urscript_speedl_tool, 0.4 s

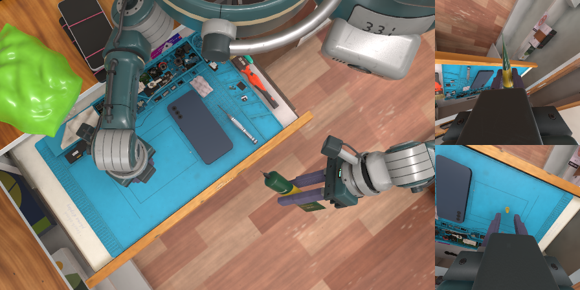R -139 818 111, 0 100 1, -61 1 -79, 29. L 137 762 61, -65 75 -13, -23 -35 -91, 20. Camera 886, 1 98 20, 100 -1 0

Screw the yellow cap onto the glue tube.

speedl(in_tool([-0.002, 0.000, 0.013, 0.00, 0.00, 0.00]), a=5) # right
rq_move(161) # right
speedl(in_tool([0.000, 0.003, -0.001, -0.01, 0.00, -0.03]), a=5) # left
rq_move(214) # left
